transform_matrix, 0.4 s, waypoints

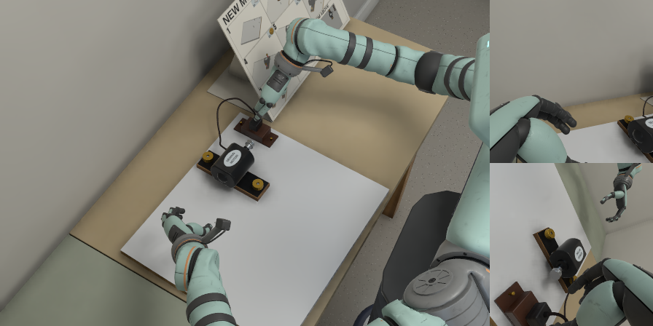R 578 -189 114, 32 -3 -95, 10 100 0, 30, tips 13 11 105, 13 69 105, 5 37 62. L 557 157 153, -1 -71 -70, -100 2 0, 50, tips 13 -8 104, 18 -70 105, 4 -71 105. Base. Camera 142 731 1336, 27 -51 -82, -88 -47 0
right matrix: -0.944 0.098 0.315 0.578 0.093 0.995 -0.032 -0.189 -0.317 -0.001 -0.948 0.114; gripper: 0.030; thumb: 0.013 0.011 0.105; index: 0.013 0.069 0.105; middle: 0.005 0.037 0.062
left matrix: -0.015 -1.000 -0.013 0.557 -0.699 0.020 -0.715 0.157 0.715 -0.002 -0.699 0.153; gripper: 0.050; thumb: 0.013 -0.008 0.104; index: 0.018 -0.070 0.105; middle: 0.004 -0.071 0.105
base: 0.000 0.000 0.000

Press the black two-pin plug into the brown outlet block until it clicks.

right matrix: -0.945 0.098 0.313 0.520 0.093 0.995 -0.031 -0.201 -0.314 0.000 -0.949 0.152; gripper: 0.033; thumb: 0.013 0.009 0.105; index: 0.013 0.070 0.105; middle: 0.005 0.037 0.061
left matrix: -0.015 -1.000 -0.012 0.557 -0.701 0.019 -0.713 0.157 0.713 -0.002 -0.701 0.153; gripper: 0.051; index: 0.018 -0.071 0.105
